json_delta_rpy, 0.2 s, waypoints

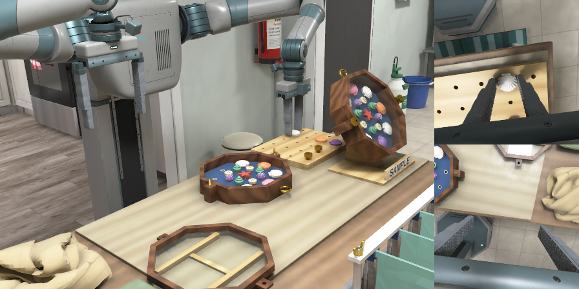R 463 -380 266, 0 0 -100, 0 -100 0, 128. L 453 302 49, 0 0 -100, -1 100 0, 42. Base. Camera 1359 -962 566, -66 66 -34, 72 69 -5

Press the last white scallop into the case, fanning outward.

{"right": {"position": {"x": 0.1, "y": -0.1, "z": -0.1}, "rotation": {"roll": 0.1, "pitch": 0.1, "yaw": 0.0}}, "left": {"position": {"x": 0.1, "y": 0.9, "z": -7.3}, "rotation": {"roll": 0.0, "pitch": -0.1, "yaw": 0.0}}, "base": {"forward": 0.1, "left": -0.1, "turn_left": 0.0}}
